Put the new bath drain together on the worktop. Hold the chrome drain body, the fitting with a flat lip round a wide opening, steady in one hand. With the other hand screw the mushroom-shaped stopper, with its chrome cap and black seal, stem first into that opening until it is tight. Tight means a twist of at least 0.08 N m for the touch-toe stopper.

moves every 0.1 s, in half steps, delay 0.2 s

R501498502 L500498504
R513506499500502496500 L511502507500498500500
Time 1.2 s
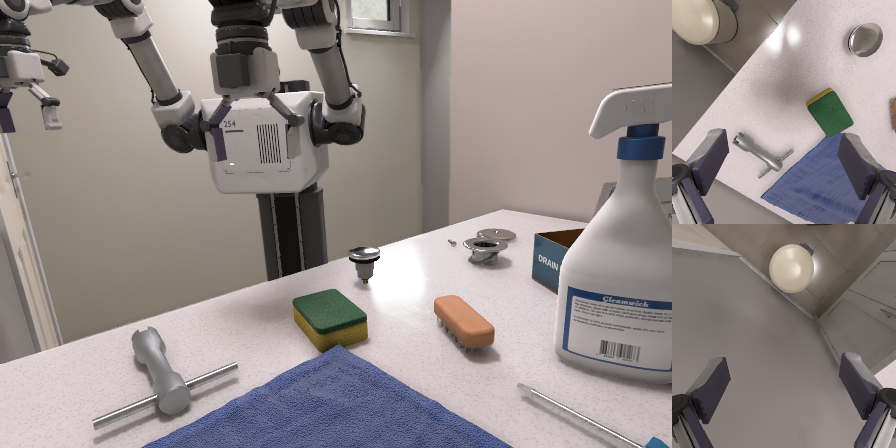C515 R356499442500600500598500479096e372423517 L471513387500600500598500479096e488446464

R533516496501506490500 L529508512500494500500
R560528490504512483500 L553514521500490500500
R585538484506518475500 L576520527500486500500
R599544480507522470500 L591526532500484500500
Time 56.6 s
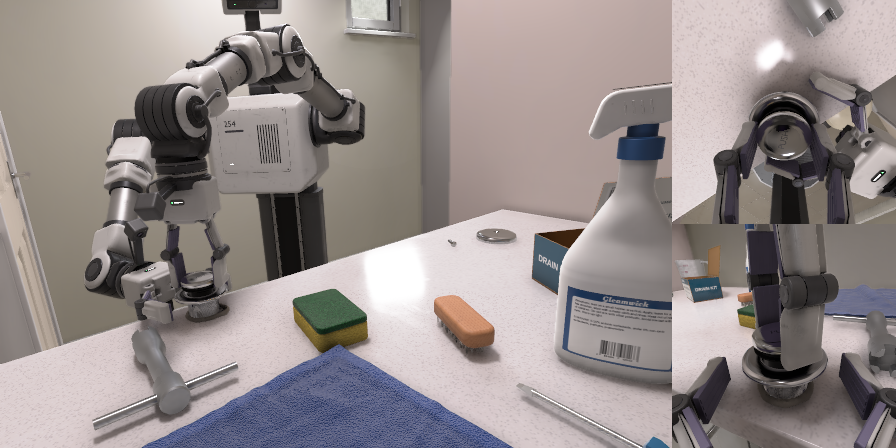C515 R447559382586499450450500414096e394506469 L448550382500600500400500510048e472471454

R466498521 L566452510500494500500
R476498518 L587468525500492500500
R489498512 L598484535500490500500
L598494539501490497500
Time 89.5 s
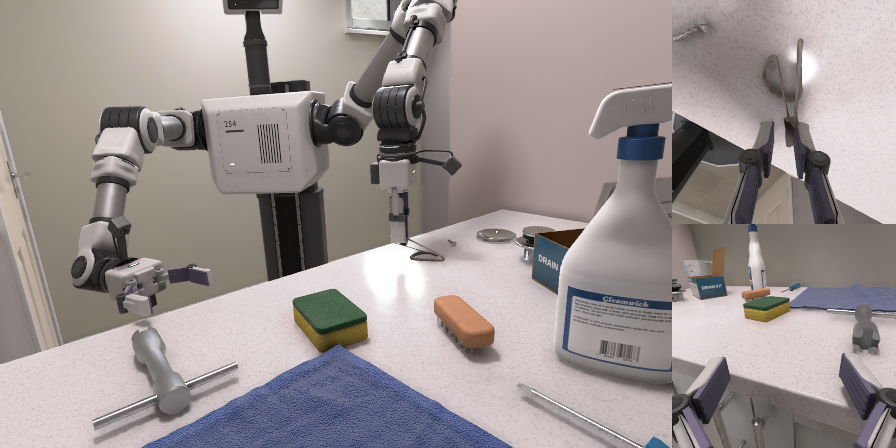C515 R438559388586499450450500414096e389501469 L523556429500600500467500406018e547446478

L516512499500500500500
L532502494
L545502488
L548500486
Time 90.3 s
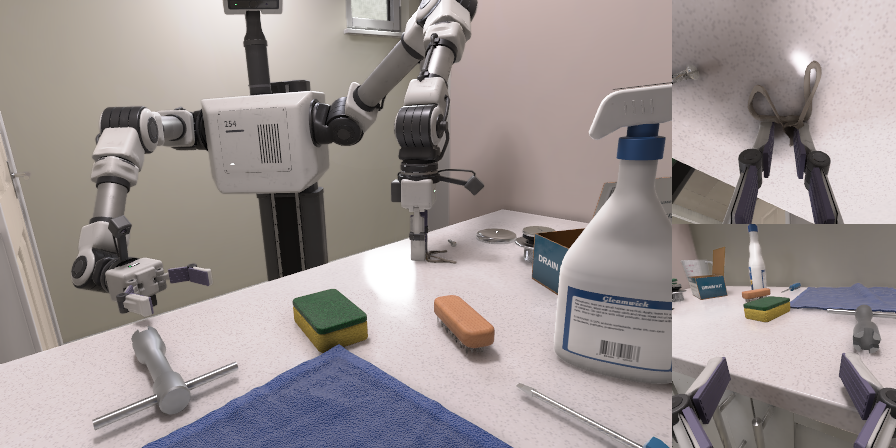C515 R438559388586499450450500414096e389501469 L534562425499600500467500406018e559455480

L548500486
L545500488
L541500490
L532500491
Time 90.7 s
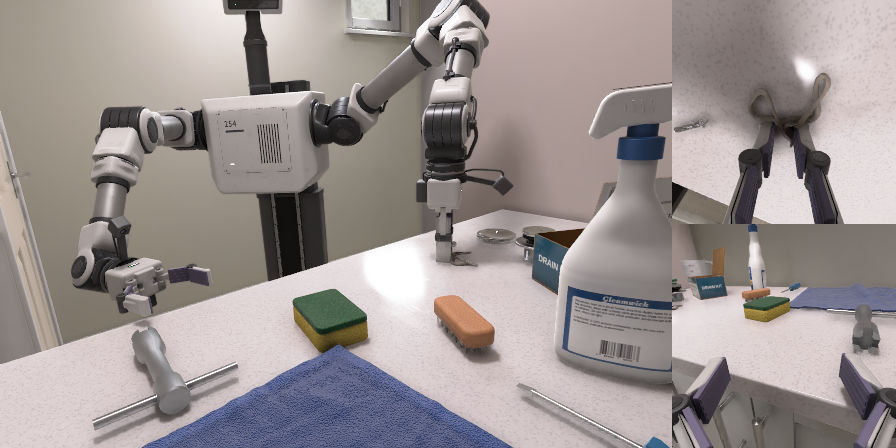C515 R438559388586499450450500414096e389501469 L544562422499600500467500406018e564458481

L506500501
L476500511
L461494513
L459484514
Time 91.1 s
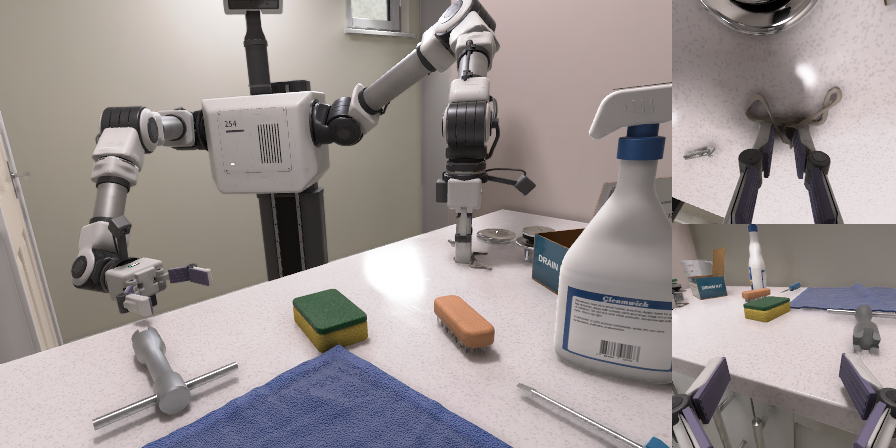C515 R438559388586499450450500414096e389501468 L549562421499600500467500406018e566460482

L474466512
L491454508
L499454506
L499462503
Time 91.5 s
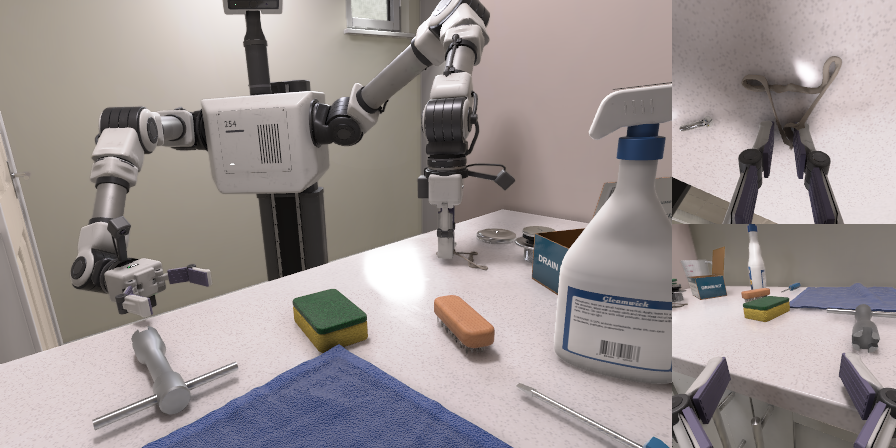C515 R438559387586499450450500414096e389501468 L543557422500600500467500406018e564455484

L498476501
hold
hold
hold
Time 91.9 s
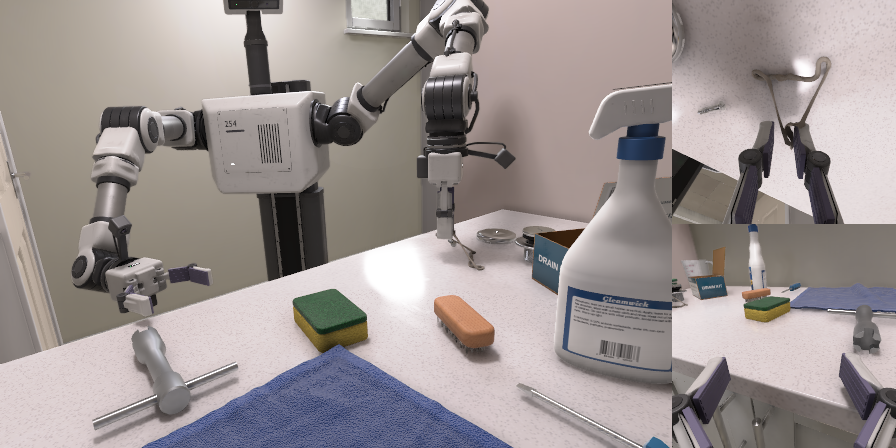C515 R438559388586499450450500414096e389501469 L543551422500600500467500406018e564453486

hold
hold
hold
hold
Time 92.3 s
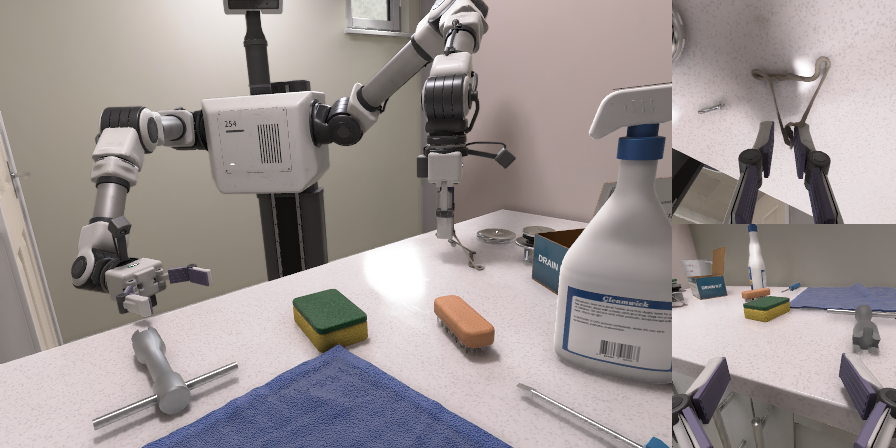C515 R438559388586499450450500414096e389501469 L543551422500600500467500406018e564453486

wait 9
L519496500500500500540
L540496496500500500540
L562496489500500500540
L575496488499500498540
L581496486499500498536
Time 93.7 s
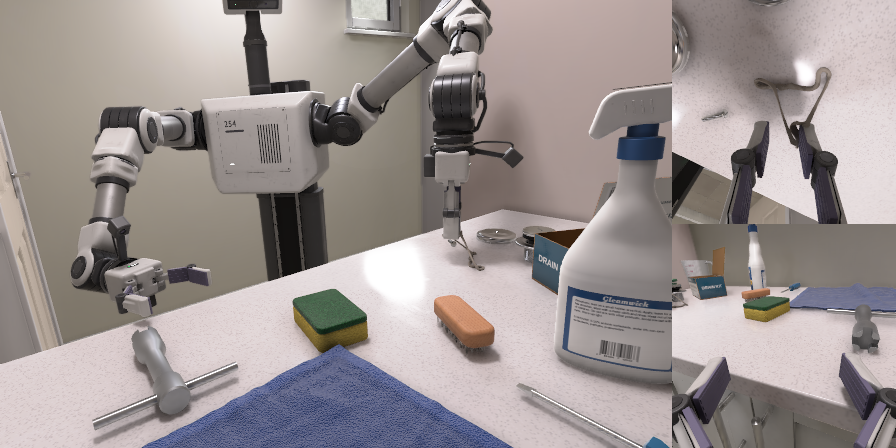C515 R438559388586499450450500414096e389501469 L549551421499600500467500406051e568457488

L581496486
L581496486
L579494486
L564494488
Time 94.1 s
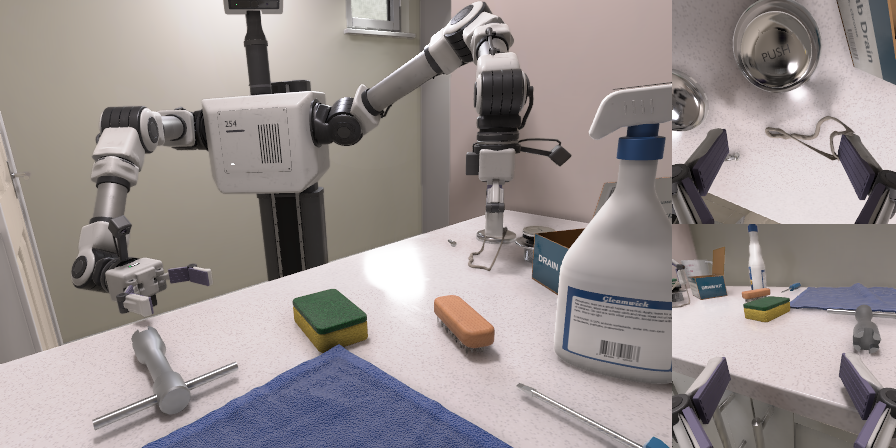C515 R438559388586499450450500414096e389501468 L566551417499600500467500406096e574464490

L543496494
L521496499
hold
hold
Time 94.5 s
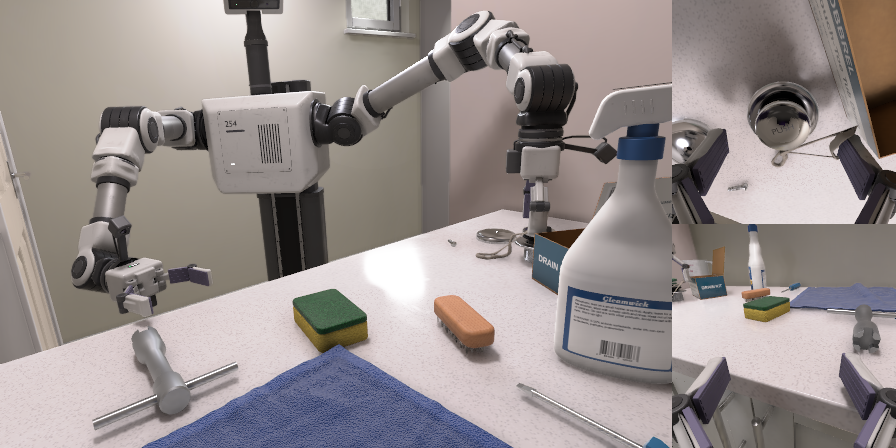C515 R438559388586499450450500414096e389501468 L579550415499600500467500406096e575467489

hold
hold
hold
hold
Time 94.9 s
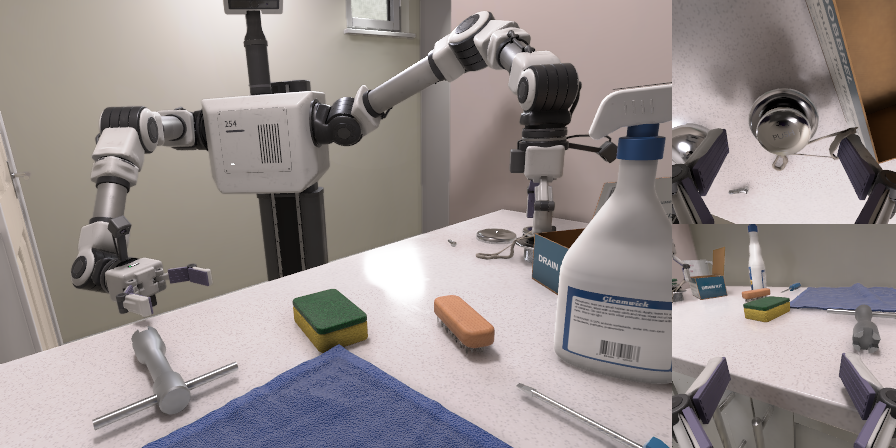C515 R438559388586499450450500414096e389501468 L579550415500600500467500406096e575467489

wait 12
L499504503500514500495
L499512503500528500500
L499516503500534500500
L500514504500534500500
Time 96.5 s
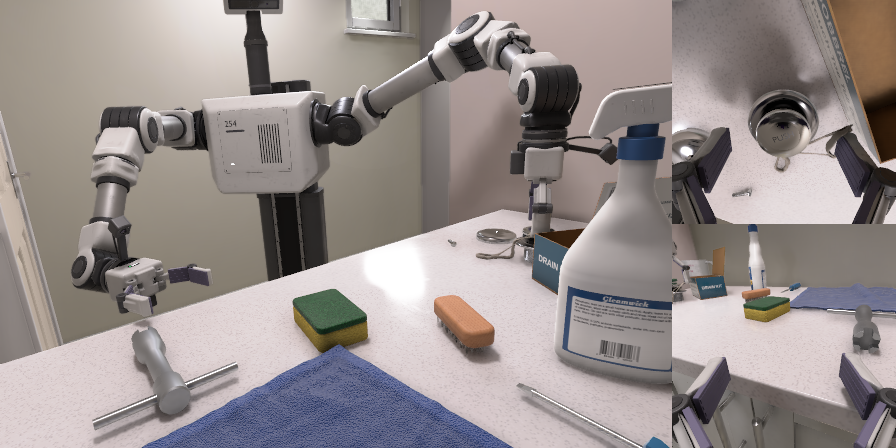C515 R438559388586499450450500414096e389501468 L579552414500600500458500409091e575467488

L500514504500534500500
L499514506500534500500
L498514504499530498500
L499516503497526499500
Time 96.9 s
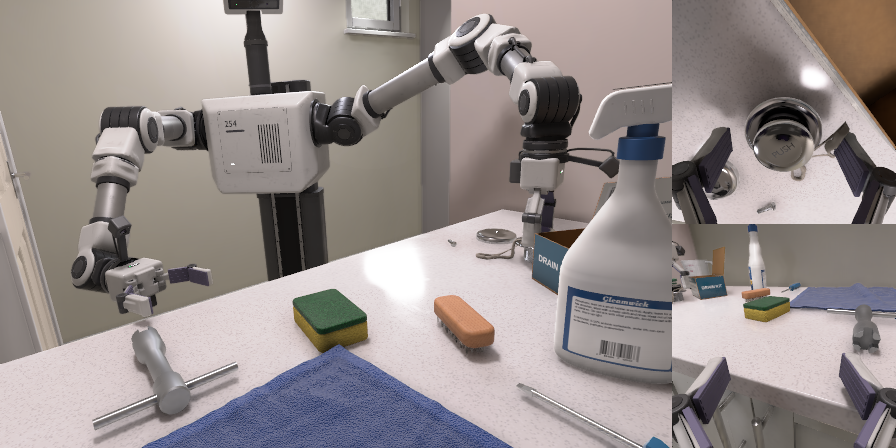C515 R438559388586499450450500414096e389501468 L579556415499600501436500423091e575469487

L500518504500516500500
L500518504
L499510503
hold
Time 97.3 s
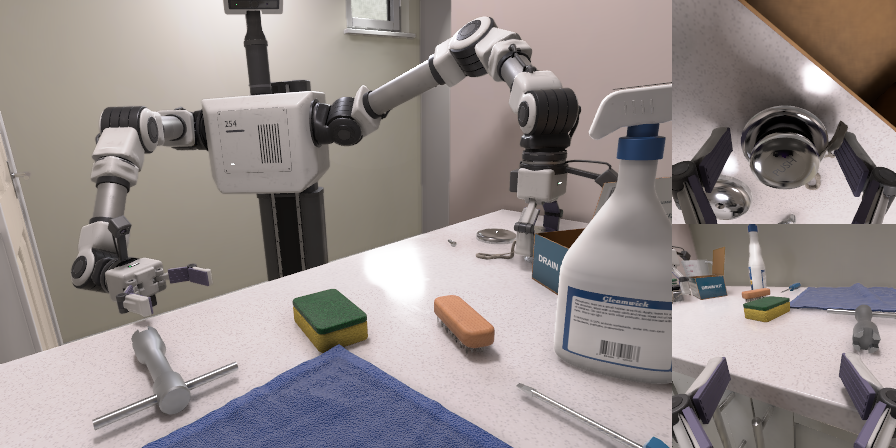C515 R438559388586499450450500414096e389501468 L580560415500600501426500432091e575470486

hold
L498496504498500501484
hold
hold
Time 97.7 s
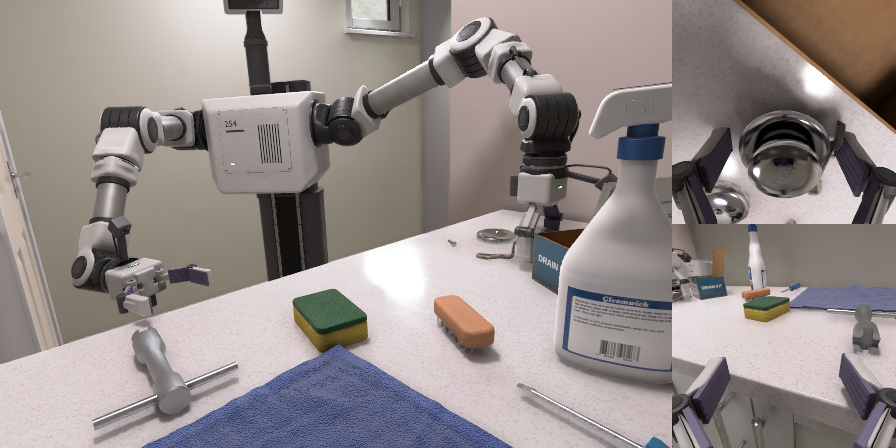C515 R438559388586499450450500414096e389501468 L580561414499600500427500432088e575471486

hold
L499494506
L499486506
L500478507
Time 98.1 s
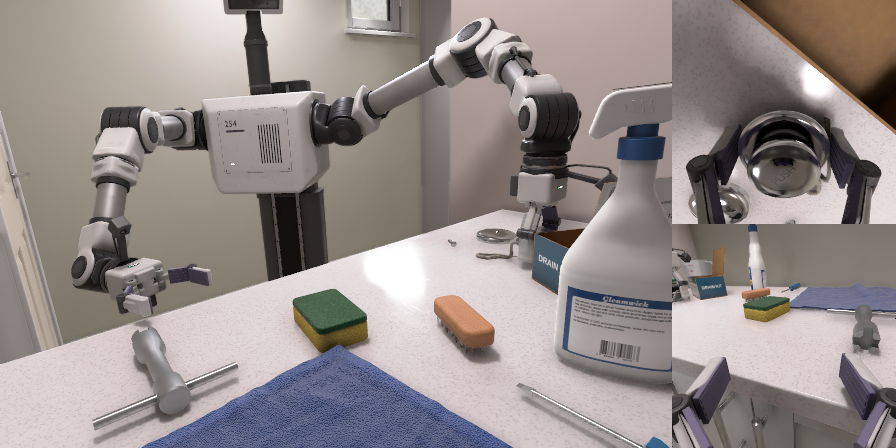C515 R438559388586499450450500414096e389501468 L580560414499600500427499432075e575471486

L499474506
L498472504
L498472504
L499472503
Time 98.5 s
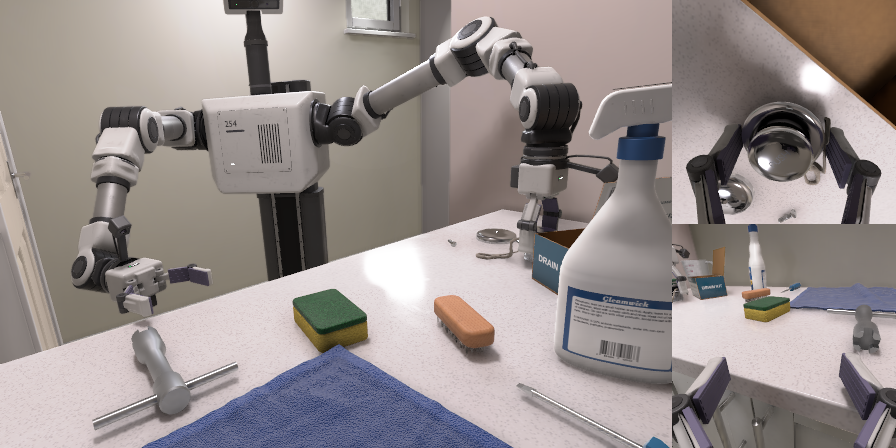C515 R438559388586499450450500414096e389501468 L580556415499600500427499432075e576469488

L499474503
L499476506
L498484504
L498492504
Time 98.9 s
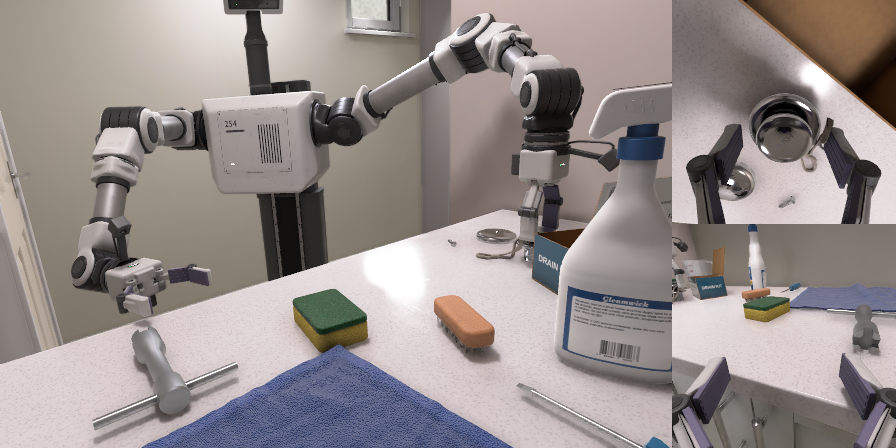C515 R438559388586499450450500414096e389501468 L580551415499600500427499432075e576468489

hold
hold
hold
hold
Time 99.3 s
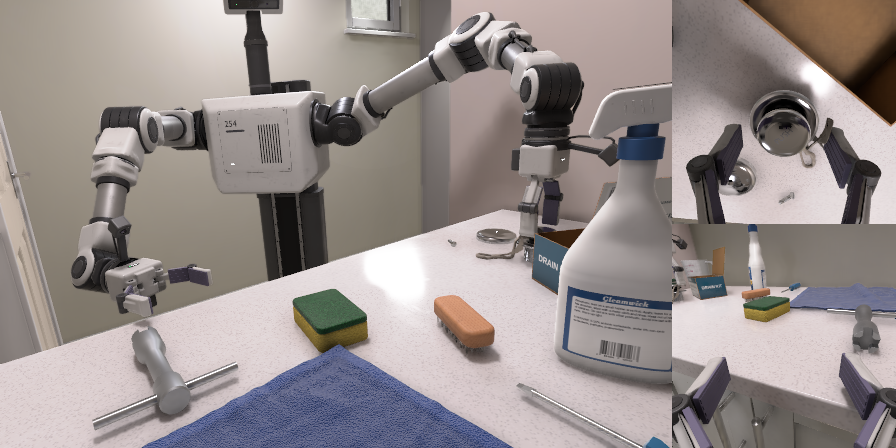C515 R438559388586499450450500414096e389501468 L580550415499600500427499432075e575467489

hold
hold
hold
hold
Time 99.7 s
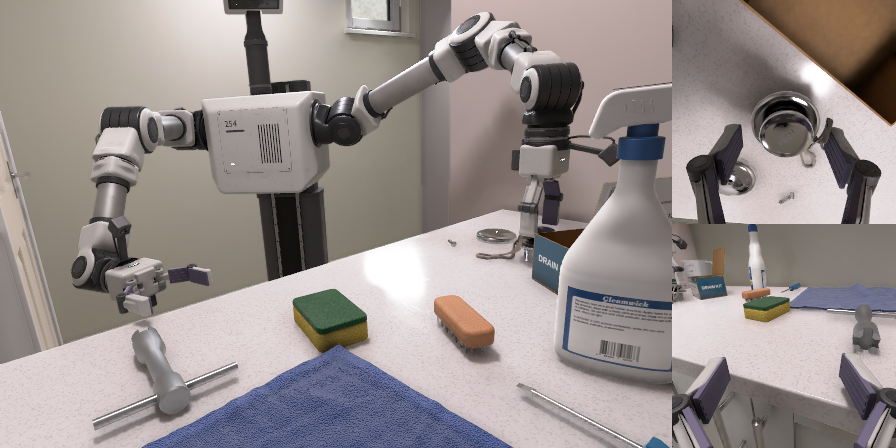C515 R438559388586499450450500414096e389501468 L580550415499600500427499432075e575467489

hold
hold
hold
hold
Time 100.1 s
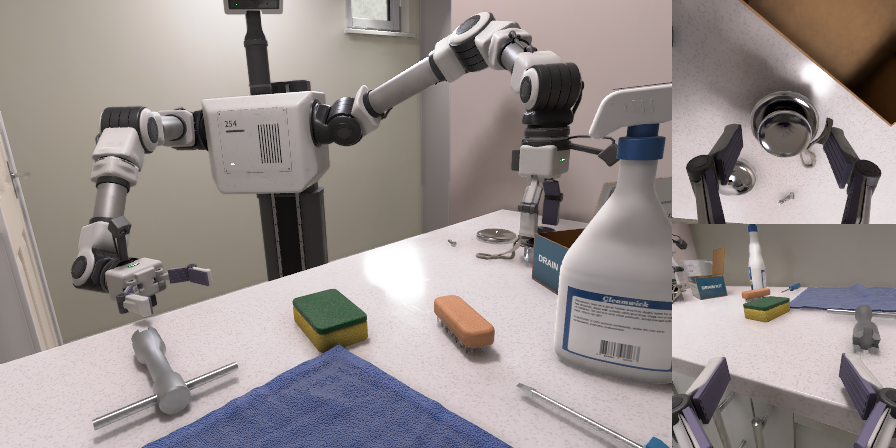C515 R438559388586499450450500414096e389501468 L580550415499600500427499432075e575467489

hold
hold
hold
hold
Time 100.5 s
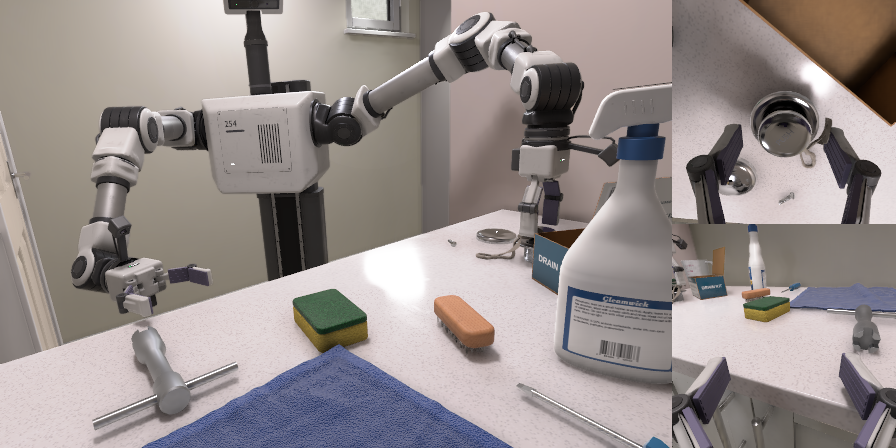C515 R438559388586499450450500414096e389501468 L580550415499600500427499432075e575467489

hold
hold
hold
hold
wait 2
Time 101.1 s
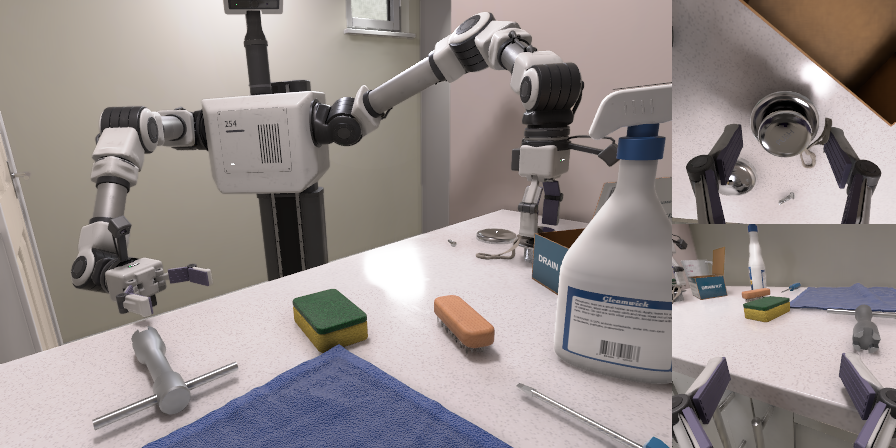C515 R438559388586499450450500414096e389501468 L580550415499600500427499432075e575467489

hold
hold
hold
hold
hold
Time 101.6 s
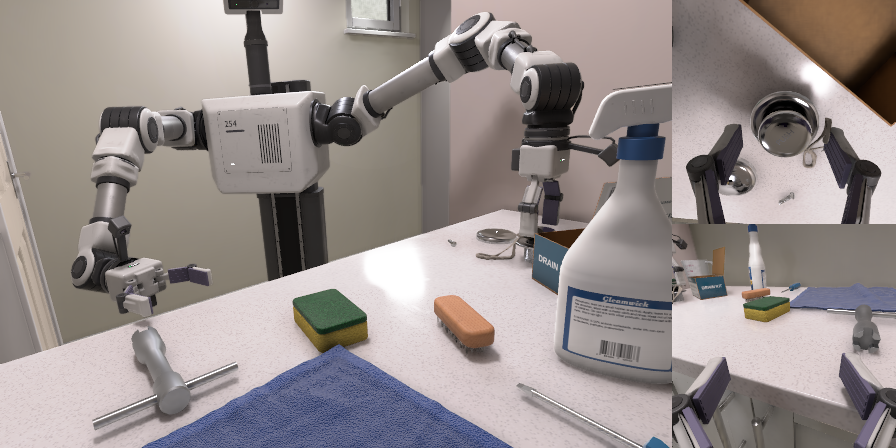C515 R438559388586499450450500414096e389501468 L580550415499600500427499432075e575467489

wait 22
L501502497500512500513
L504508491500526500500
L501510487500530500500
L501510487499530498500
L502512492499532498500
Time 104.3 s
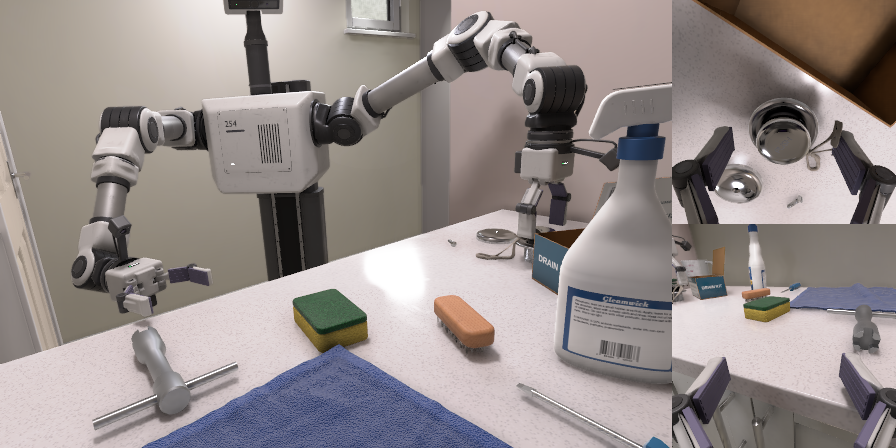C515 R438559388586499450450500414096e389501468 L580552412499600500417499444088e573467486

L501514494500530500500
L501516497500526500500
L501518497499522498500
L500520500497514499500
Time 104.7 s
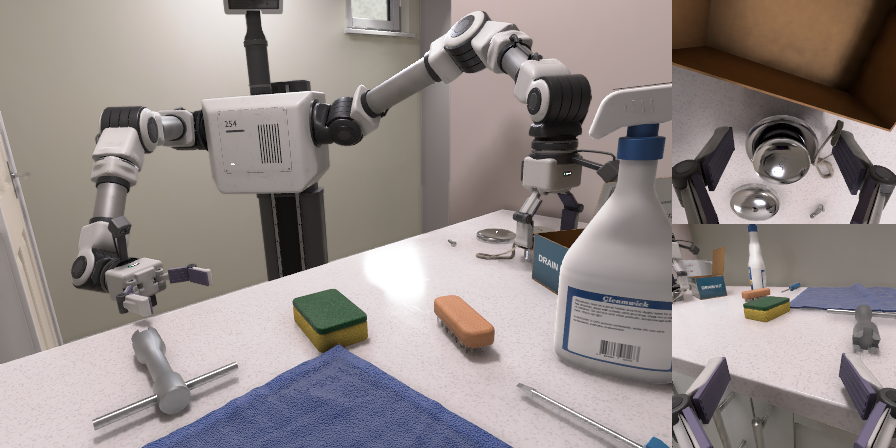C515 R438559388586499450450500414096e389501469 L581556410500600501407500464088e571468482

L498520504
L499512506
hold
L498496504500500500500
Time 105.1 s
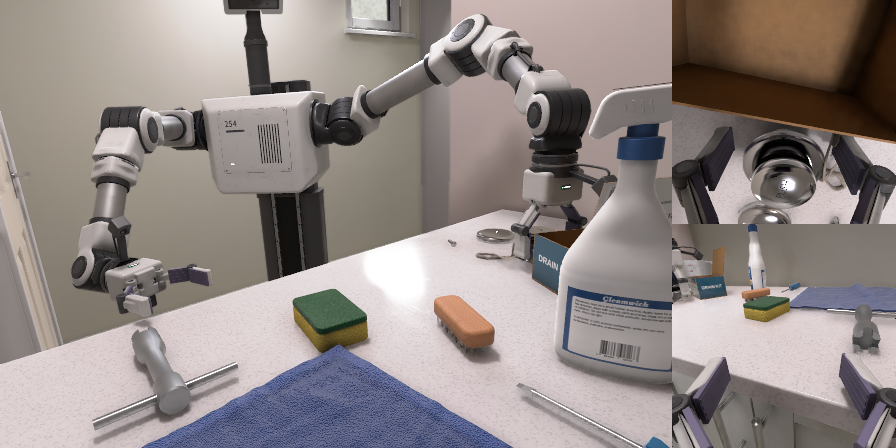C515 R438559388586499450450500414096e389501468 L581560410500600500405500470088e571470481

L498496504500500500487
hold
hold
L498496504
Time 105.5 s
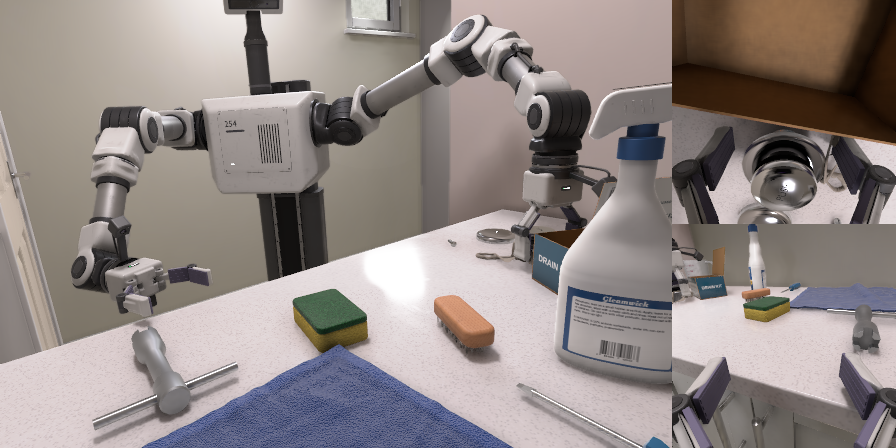C515 R438559388586499450450500414096e389501468 L581560410500600500405500470082e571470481

hold
L500496504
hold
L500488504
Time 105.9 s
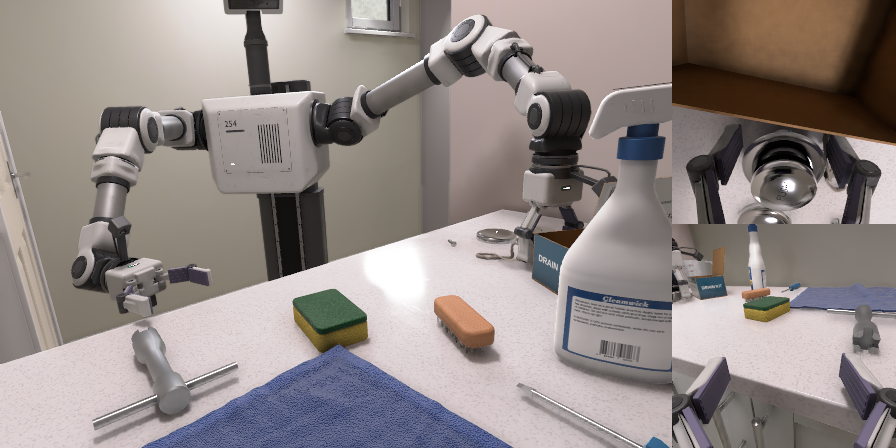C515 R438559388586499450450500414096e389501468 L581560410500600500405500470075e571470481

L500478504
L499472506
L498472504
L498472504
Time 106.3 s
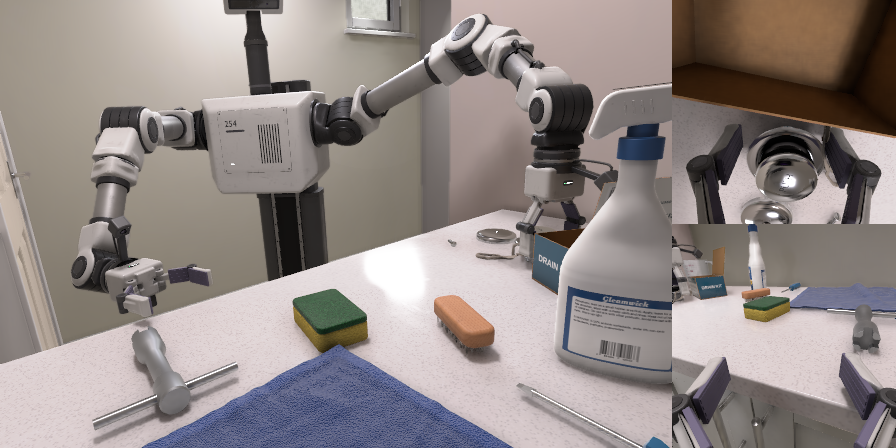C515 R438559388586499450450500414096e389501468 L582557410500600500405500469075e571470481

L498472504
L498472504
L498474504
L498484504
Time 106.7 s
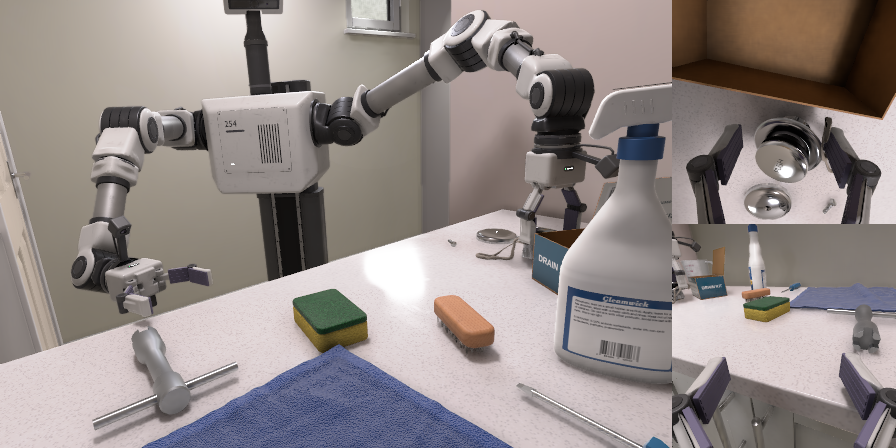C515 R438559388586499450450500414096e389501468 L582551410500600500405500470075e571467483

hold
hold
hold
L499496506
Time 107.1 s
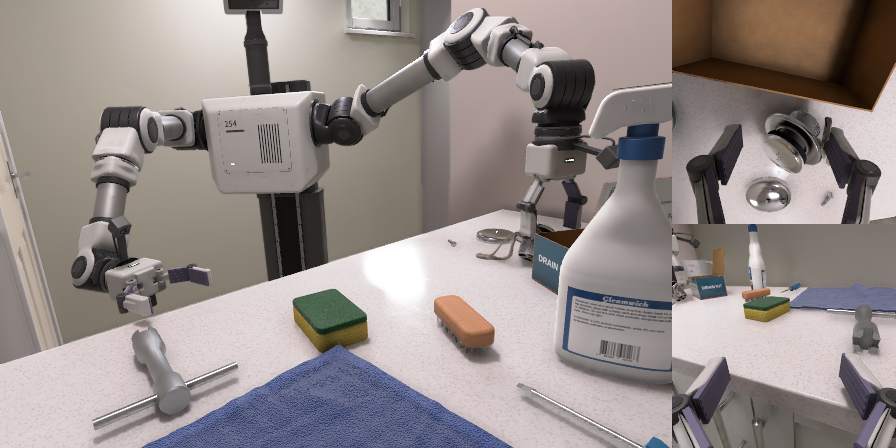C515 R438559388586499450450500414096e389501468 L582550410500600500405500470075e571466484

hold
hold
hold
hold
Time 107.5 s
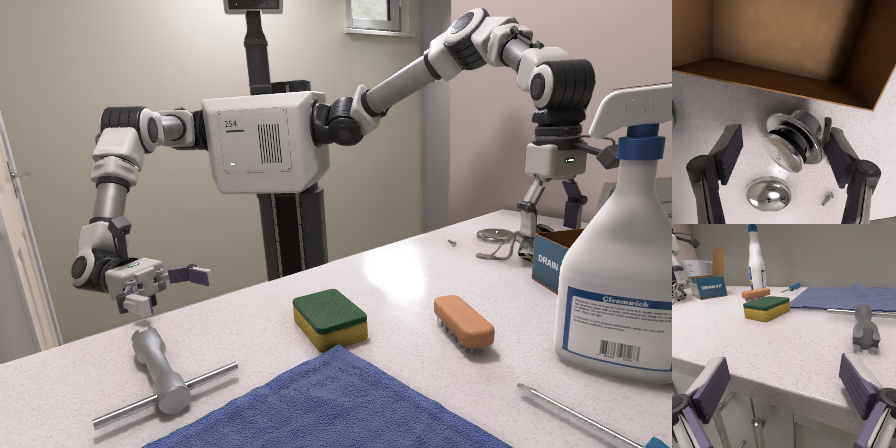C515 R438559388586499450450500414096e389501468 L582549410500600500405500470075e571466484

hold
hold
hold
hold
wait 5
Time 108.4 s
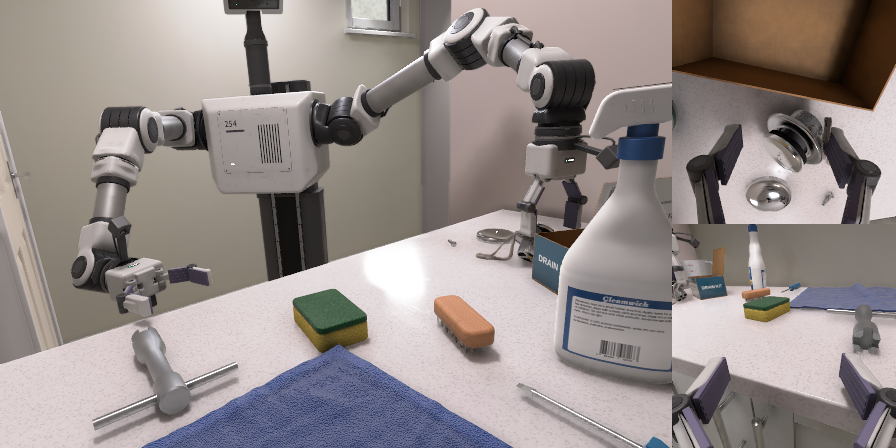C515 R438559388586499450450500414096e389501468 L582549410500600500405500470075e571466484

hold
hold
hold
hold
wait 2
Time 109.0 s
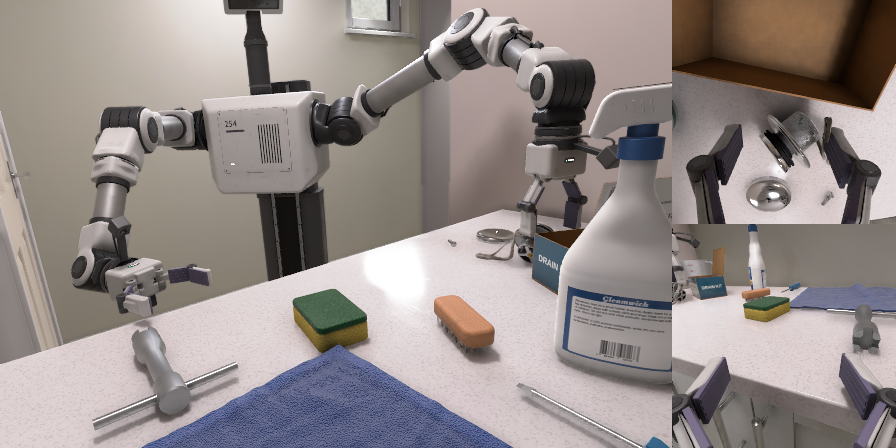C515 R438559388586499450450500414096e389501468 L582549410500600500405500470075e571466484

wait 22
L498494504
L495480503
L492466503498496497500
L485468502489488490500
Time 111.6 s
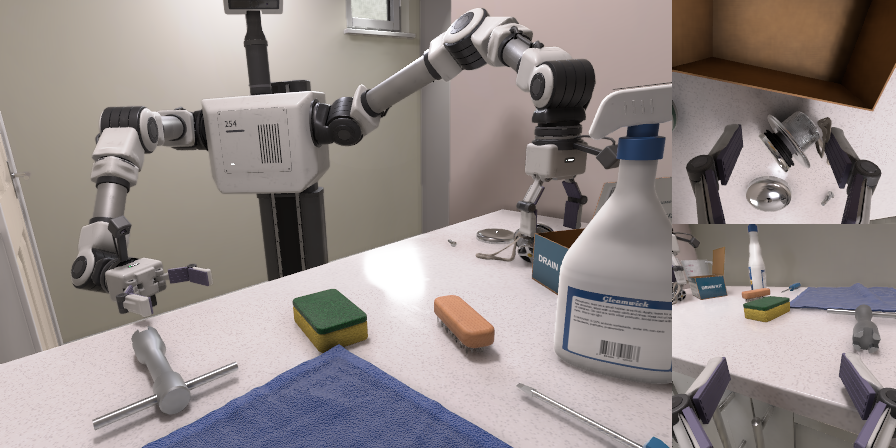C515 R438559388586499450450500414096e389501468 L582549410500600500405500470075e571466484

L476480503480482484460
L471492502477478479460
L469502500477476479460
L467508500476478480464
